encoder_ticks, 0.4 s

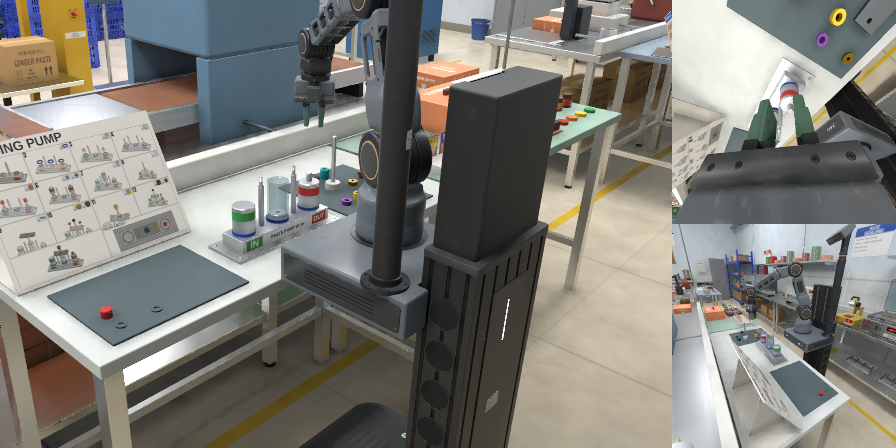R joints 24 13 110 1 57 26, 432 -165 227, 0 1 -100, -77 -63 -1, 24. Torso joints 510. Base. Camera -704 1056 730, 59 -69 -43, -75 -66 4
2323,2193,3299,2056,2701,2344,24,510,0,0,2048

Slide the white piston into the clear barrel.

2429,2352,3112,2048,2727,2207,24,510,0,0,2048
